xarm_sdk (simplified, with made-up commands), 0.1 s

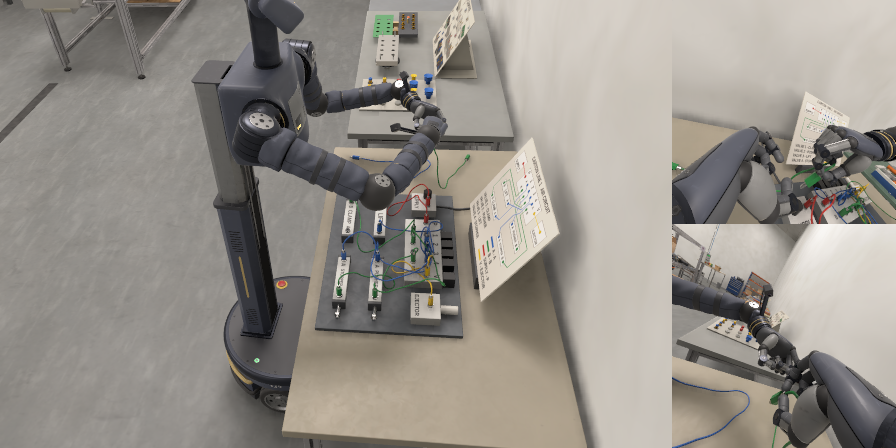R 482 220 218, -6 46 -88, 21 87 44, 0, tips 18 37 106, 19 55 108, 7 45 63, -10 43 56, -22 41 51. L 487 282 213, 5 -94 -34, -100 -3 -7, 12, tips 17 -28 107, 17 -66 108, 6 -43 74, -10 -40 66, -21 -39 60. Base. Camera 508 -1379 1250, -16 73 -66, 98 17 -4
right.set_servo_cartesian([481.8, 220.4, 217.7, 153.3, -8.4, 171.0])
right.set_gripper_position(0)
right.move_thumb(18.0, 36.8, 105.5)
right.move_index(18.7, 55.3, 107.5)
right.move_middle(6.6, 44.9, 62.9)
right.move_ring(-10.4, 42.5, 55.7)
right.move_little(-21.9, 41.5, 50.9)
left.set_servo_cartesian([486.6, 281.5, 212.9, -168.9, -70.0, -98.8])
left.set_gripper_position(107)
left.move_thumb(17.4, -27.7, 106.8)
left.move_index(17.4, -66.3, 108.1)
left.move_middle(5.8, -43.4, 73.7)
left.move_ring(-10.0, -40.1, 66.0)
left.move_little(-21.3, -39.1, 59.6)
base.move(0.0, 0.0, 0.0)

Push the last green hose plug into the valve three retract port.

right.set_servo_cartesian([482.8, 220.3, 217.3, 153.3, -8.5, 171.0])
right.move_thumb(18.5, 43.1, 102.2)
right.move_index(19.7, 49.5, 104.0)
right.move_middle(6.6, 45.0, 62.7)
right.move_ring(-10.6, 42.8, 55.4)
right.move_little(-21.4, 41.5, 50.8)
left.set_servo_cartesian([514.9, 319.0, 190.4, -174.1, -57.4, -96.1])
left.set_gripper_position(109)
left.move_thumb(17.4, -27.4, 107.5)
left.move_index(17.2, -65.4, 108.0)
left.move_middle(5.7, -43.5, 73.9)
left.move_ring(-10.1, -40.6, 65.5)
left.move_little(-20.8, -39.0, 59.6)
